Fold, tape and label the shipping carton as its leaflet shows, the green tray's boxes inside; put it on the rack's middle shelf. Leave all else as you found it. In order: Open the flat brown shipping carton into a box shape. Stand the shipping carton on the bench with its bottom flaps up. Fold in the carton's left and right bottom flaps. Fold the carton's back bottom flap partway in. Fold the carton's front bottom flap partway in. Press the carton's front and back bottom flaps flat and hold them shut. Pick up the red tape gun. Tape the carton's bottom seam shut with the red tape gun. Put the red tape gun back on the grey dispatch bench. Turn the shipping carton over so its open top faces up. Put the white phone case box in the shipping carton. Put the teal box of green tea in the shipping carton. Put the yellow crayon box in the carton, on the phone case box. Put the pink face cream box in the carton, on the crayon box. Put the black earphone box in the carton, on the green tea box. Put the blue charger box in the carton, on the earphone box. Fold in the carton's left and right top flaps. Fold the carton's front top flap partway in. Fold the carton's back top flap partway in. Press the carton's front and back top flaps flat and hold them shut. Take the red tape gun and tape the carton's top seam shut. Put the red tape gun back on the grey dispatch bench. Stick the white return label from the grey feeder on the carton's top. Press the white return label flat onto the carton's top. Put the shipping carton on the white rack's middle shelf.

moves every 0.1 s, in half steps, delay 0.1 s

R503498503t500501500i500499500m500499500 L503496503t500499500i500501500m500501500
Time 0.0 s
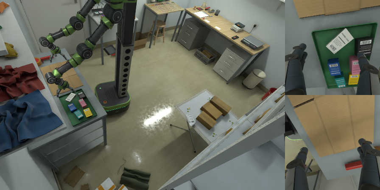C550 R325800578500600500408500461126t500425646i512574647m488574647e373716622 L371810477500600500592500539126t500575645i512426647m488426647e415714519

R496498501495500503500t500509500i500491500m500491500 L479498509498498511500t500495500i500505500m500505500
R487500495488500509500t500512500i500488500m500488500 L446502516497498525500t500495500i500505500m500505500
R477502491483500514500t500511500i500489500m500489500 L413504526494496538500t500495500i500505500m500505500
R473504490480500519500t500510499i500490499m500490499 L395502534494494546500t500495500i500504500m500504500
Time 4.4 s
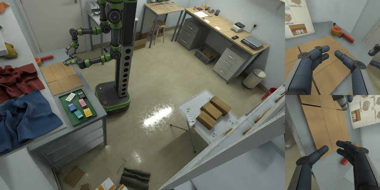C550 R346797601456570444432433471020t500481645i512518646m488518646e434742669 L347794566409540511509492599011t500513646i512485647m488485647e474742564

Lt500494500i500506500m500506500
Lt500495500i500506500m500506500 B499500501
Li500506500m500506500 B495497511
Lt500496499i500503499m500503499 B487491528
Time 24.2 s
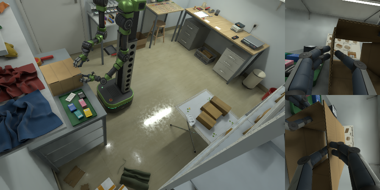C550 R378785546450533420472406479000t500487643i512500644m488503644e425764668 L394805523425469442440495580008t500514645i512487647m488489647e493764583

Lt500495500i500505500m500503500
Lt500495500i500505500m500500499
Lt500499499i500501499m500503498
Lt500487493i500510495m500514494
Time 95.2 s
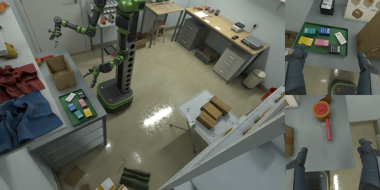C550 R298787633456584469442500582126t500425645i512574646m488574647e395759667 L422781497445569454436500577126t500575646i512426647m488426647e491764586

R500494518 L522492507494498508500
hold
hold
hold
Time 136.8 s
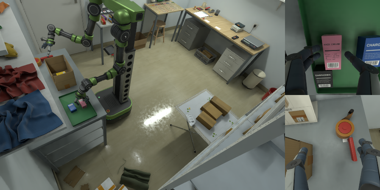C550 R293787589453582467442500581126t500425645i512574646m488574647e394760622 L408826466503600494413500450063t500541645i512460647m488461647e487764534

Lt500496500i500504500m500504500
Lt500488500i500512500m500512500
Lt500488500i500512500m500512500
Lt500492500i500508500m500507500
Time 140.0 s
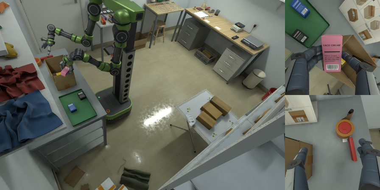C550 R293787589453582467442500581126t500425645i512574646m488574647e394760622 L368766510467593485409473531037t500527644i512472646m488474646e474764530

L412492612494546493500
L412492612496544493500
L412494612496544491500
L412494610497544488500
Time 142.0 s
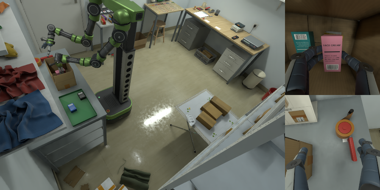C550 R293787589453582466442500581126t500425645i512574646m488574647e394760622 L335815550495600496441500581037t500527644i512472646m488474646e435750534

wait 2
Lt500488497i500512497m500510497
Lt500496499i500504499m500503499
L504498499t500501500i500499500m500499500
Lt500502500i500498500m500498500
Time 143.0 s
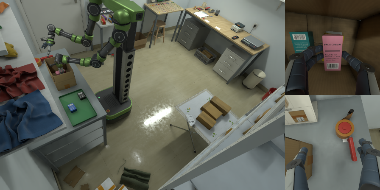C550 R293787589453582466442500581126t500425645i512574646m488574647e394760622 L335816550494600496441500581046t500532645i512468646m488470646e435750534

Li500498500
hold
L502492500
L502458500
L502418500
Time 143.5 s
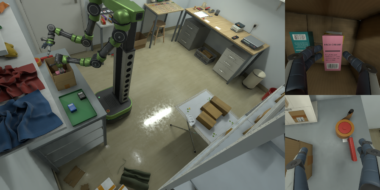C550 R293787589453582466442500581126t500425645i512574646m488574647e394760622 L335816550494600496441500581053t500535645i512465646m488465646e435750534

L502386500
L504372499
L504368499
L504368499500500502500t500505500i500495500m500496500
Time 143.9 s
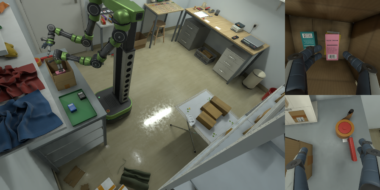C550 R293787589453582466442500581126t500425645i512574646m488574647e394760622 L335802550494600496441499581053t500536645i512465646m488465646e436750534

L506368499499504515500t500513500i500487500m500487500
L511370495498510527500t500519500i500481500m500481500
L529382481496512538500
L549398460493512541500t500509500m500491500
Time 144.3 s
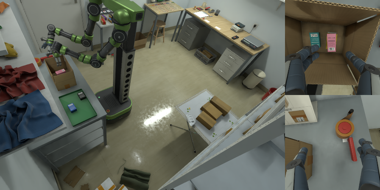C550 R293787589453582466442500581126t500425645i512574646m488574647e394760622 L335781550488599496443496582075t500547645i512454647m488454647e436750534

L573434434491508535500
L593466414492502526500
L602490399492498518500
L607502394490496512500
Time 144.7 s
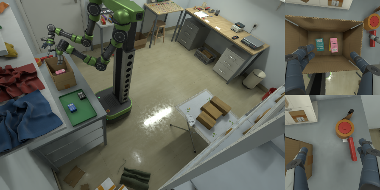C550 R293787589453582466442500581126t500425645i512574646m488574647e394760622 L344769542468595494449489585093t500556645i512446646m488446647e448757531

L607506394490492510500
L609508394490490508500
L610510395489488505500
L608516396490488500500
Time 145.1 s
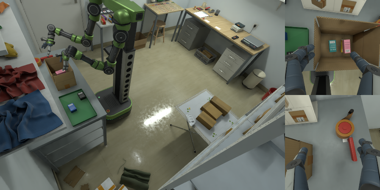C550 R293787589453582466442500581126t500425645i512574646m488574647e394760622 L360769525462592488447489584093t500556645i512446646m488446647e465762529

L605532401491488496500
L602550405494490491500
L594572415498492484500
L588590425501494479500
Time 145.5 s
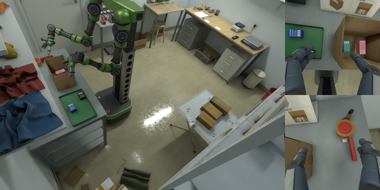C550 R293787589453582466442500581126t500425645i512574646m488574647e394760622 L376773509463591482442493581093t500556645i512446646m488446647e479764530

L576606438507496476500
L570620447508496474500
L563626453512498473500
L562628457516498472500
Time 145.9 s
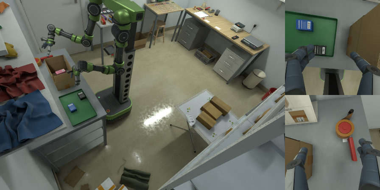C550 R293787589453582466442500581126t500425645i512574646m488574647e393760622 L388788498474595483439498579093t500556645i512446646m488446647e485764532

L560628458518498471500
L559622460519498473500
L542588470514498480500
L527550484
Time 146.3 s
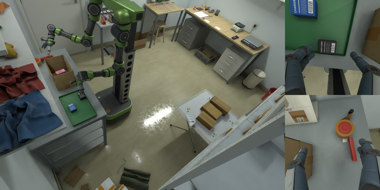C550 R293787589453582466442500581126t500425645i512574646m488574647e393760622 L398809491489599492438500579093t500556645i512446646m488446647e484764532

hold
hold
hold
hold
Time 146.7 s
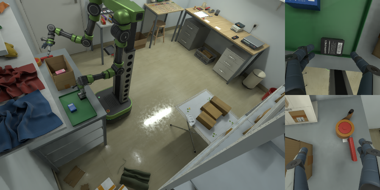C550 R293787589453582467442500581126t500425645i512574646m488574647e394760622 L401815489494600496438500578093t500556645i512446646m488446647e483764531

L504536499
L506570499500502500500
L506580501
L504564501
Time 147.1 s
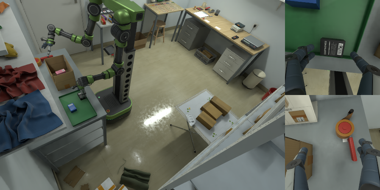C550 R293787589453582466442500581126t500425645i512574646m488574647e394760622 L401819489494600496438500578093t500556645i512446646m488446647e483764531

L502536502
hold
L502506500
Lt500495500i500505500m500504500
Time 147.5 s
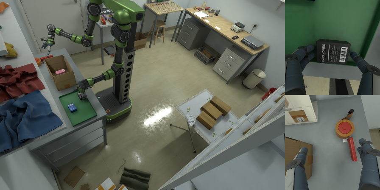C550 R293787589453582467442500581126t500425645i512574646m488574647e394760622 L402827489494600496439500579093t500556645i512446646m488446647e483764531

Lt500487500i500512500m500512500
Lt500487500i500512500
Lt500497500i500502500m500502500
Lt500492500i500507500m500506500
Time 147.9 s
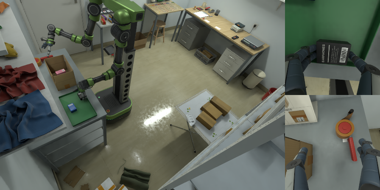C550 R293787589453582466442500581126t500425645i512574646m488574647e394760622 L402828489494600496439500579074t500546645i512455646m488455647e483764531

Lt500485498i500512499m500511499
Lt500481498i500515499m500515499
hold
Lt500482498i500516499m500515499
Lt500484498i500515499m500514499
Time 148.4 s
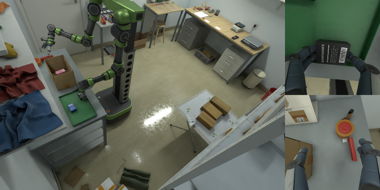C550 R293787589453582466442500581126t500425645i512574646m488574647e394760622 L402828489494600496439500579069t500543645i512457647m488456647e483764531

Lt500485498i500514499m500513499
Lt500486499i500513499m500512499
Lt500487499i500512499
L502494502m500511499
L502474502
L502450500
L502430500
L500418502
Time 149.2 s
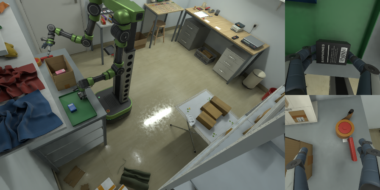C550 R293787589453582467442500581126t500425645i512574646m488574647e394760622 L402824489494600496439500579069t500543645i512457647m488456647e484764531

L487406513495500507500
L470392523489502513500
L458382534484502520500
L453376537482502522500
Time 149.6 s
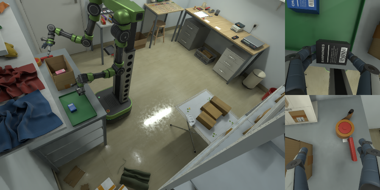C550 R293787589453582467442500581126t500425645i512574646m488574647e394760622 L399809491490599492439500579069t500543645i512457647m488456647e484764532

L451374540485502524500
L451374538487502525500
L448376540489502525500
L444380543491502525500
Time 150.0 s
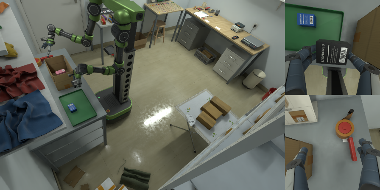C550 R293787589453582466442500581126t500425645i512574646m488574647e394760622 L391789497478596484440499580069t500543645i512457647m488456647e485764532

L438390551495504522500
L429402559498506519500
L417420568501508514500
L408436576504508509500
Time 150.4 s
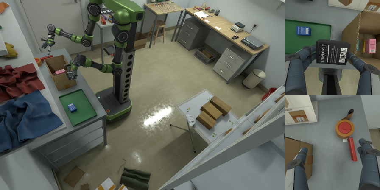C550 R293787589453582467442500581126t500425645i512574646m488574647e394760622 L380773505467593481442495581069t500543645i512457647m488456647e480764530

L402456583507510503500
L399472588510510498500
L397486591510510492500
L399498588511508485500
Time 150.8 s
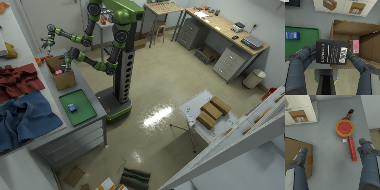C550 R293787589453582467442500581126t500425645i512574646m488574647e394760622 L364766518465593486446492584069t500543645i512457647m488456647e466762527

L414526575513502477500
L433556558513496468500
L458584534514492462500
L479602517512490460500
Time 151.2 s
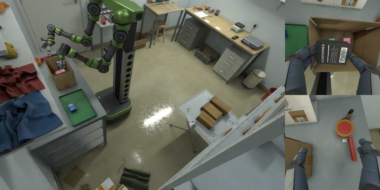C550 R293787589453582467442500581126t500425645i512574646m488574647e394760622 L351771529478597493445494584069t500543645i512457647m488456647e451758528

L493614506508492470500
L500624502
L502628500
L504632499
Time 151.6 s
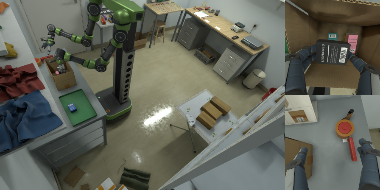C550 R293787589453582467442500581126t500425645i512574646m488574647e394760622 L349789531494600496442500581069t500543645i512457647m488456647e446755528

L504632499
L504628499
L504606499
L504576499
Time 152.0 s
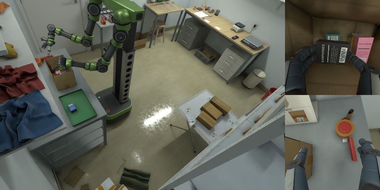C550 R293787589453582466442500581126t500425645i512574646m488574647e394760622 L349810531495600496442500581069t500543645i512457647m488456647e448757528

L504544499
hold
hold
hold
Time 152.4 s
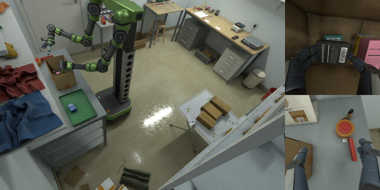C550 R293787589453582466442500581126t500425645i512574646m488574647e394760622 L349817531494600496441500581069t500543645i512457647m488456647e449757528

hold
Lt500490499i500509499m500509499
Lt500497500i500503500m500503500
Lt500501500i500499500m500499500
Lt500502500i500498500m500498500
Lt500503500i500497500m500497500
Lt500504500i500496500m500496500
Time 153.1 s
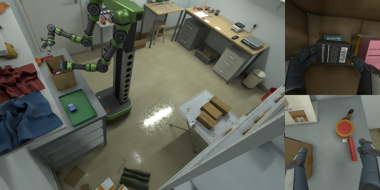C550 R293787589453582466442500581126t500425645i512574646m488574647e394760622 L349817531494600496441500581073t500545645i512455647m488455647e449757528

Lt500508500i500493500m500493500
Lt500506500i500495500m500495500
hold
hold
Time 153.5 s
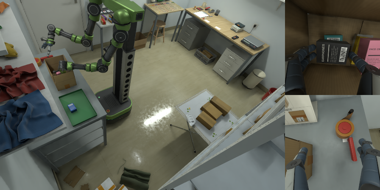C550 R293787589453582466442500581126t500425645i512574646m488574647e394760622 L349817531494600496441500581086t500552645i512449647m488449647e449757528

L502492500
L502458500
L502416500
L502382500
L504366499
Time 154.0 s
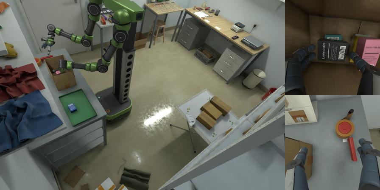C550 R293787589453582466442500581126t500425645i512574646m488574647e394760622 L349813531494600496442500581087t500553645i512449647m488448647e449757528

L504362499
L504362499500500502500t500504500i500496500m500496500
L504370499497504513500t500506500i500494500m500494500
L508378498494510526500i500495500m500495500
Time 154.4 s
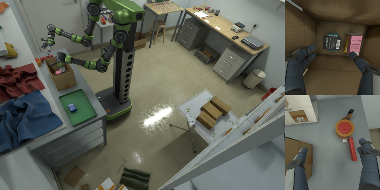C550 R293787589453582466442500581126t500425645i512574646m488574647e394760622 L349792531493600496442499581089t500553645i512448647m488448647e447756528

L517388486489512535500
L527400467488512538500
L540428434487506532500
L553460406487500523500
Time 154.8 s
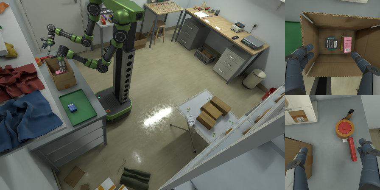C550 R293787589453582466442500581126t500425645i512574646m488574647e394760622 L350774529478597493446494584098t500558645i512443647m488443647e450757528

L559488386487496515500
L563504379488492509500
L565516377489490505500
L565526379490490500500
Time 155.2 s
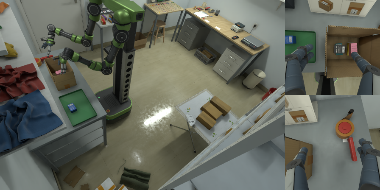C550 R293787589453582466442500581126t500425645i512574646m488574647e394760622 L358769513467593486447494584098t500558645i512443647m488443647e459760525

L562538382491490498500
L561552386494490493500
L556564391498492490500
L554576396499494486500
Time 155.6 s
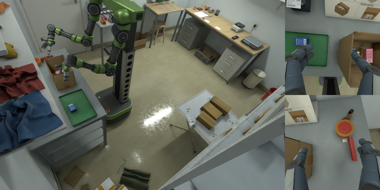C550 R293787589453582466442500581126t500425645i512574646m488574647e394760622 L367774494468593480442498582098t500558645i512443647m488443647e466762523

L551584400502494483500
L550590403504496483500
L546592406508496482500
L547594408510496481500
